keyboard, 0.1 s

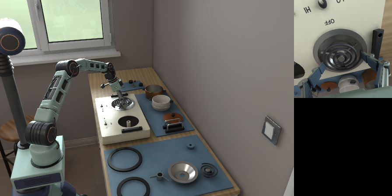R -167 924 1589, 33 94 9, -26 0 96, 128. Base. Camera 1009, 0 49 87, 100 0 0

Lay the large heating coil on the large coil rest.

> f1 x9
